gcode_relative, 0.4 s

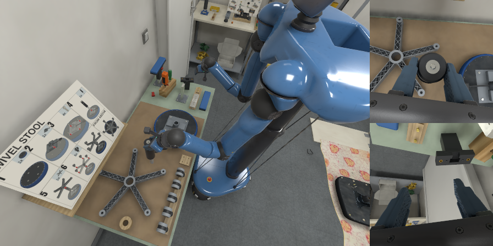R 367 -429 263, 23 -52 -82, 91 41 0, 72. L 516 316 368, 62 -14 -77, -22 -97 0, 44. Base. Camera 310 678 1129, 7 -57 -82, -97 -22 7

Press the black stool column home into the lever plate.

T2 G91 G1 X-15.0 Y-94.1 Z11.5 A0.1 B0.3 C-10.1 S34.2
